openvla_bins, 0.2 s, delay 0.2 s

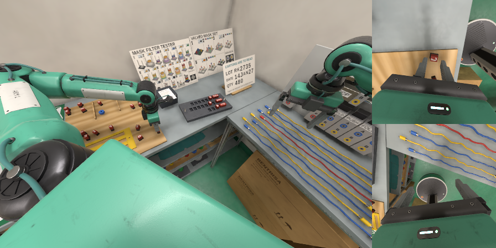R 374 -20 443, 0 63 78, 87 38 -31, 110. L -152 11 639, 0 64 77, 31 73 -61, 35. Base. Head 29 51. Camera 564, 0 -63 -78

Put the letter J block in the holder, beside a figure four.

128 128 128 128 128 128 255 128 128 128 128 128 128 81 128 128 128 128 128
